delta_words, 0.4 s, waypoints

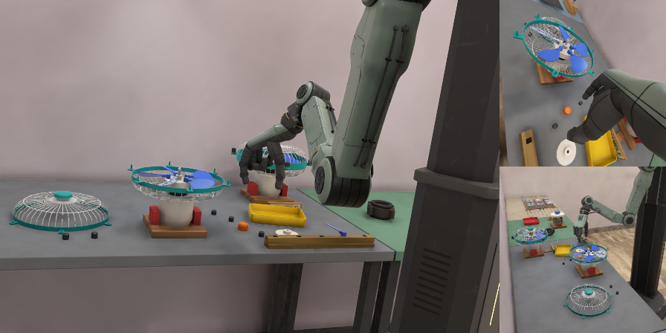R 68 315 1411, 6 100 -3, -88 7 47, 55, tips 20 3 149, 20 102 150, 8 53 89, -14 48 79. Base. Camera 466, 2 20 98, 99 -12 0

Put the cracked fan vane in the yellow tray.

R left 51 up 34 near 15 ccw 1 tipleft 1 close 23t500516500i500482500m500500500r500500500 B500500500
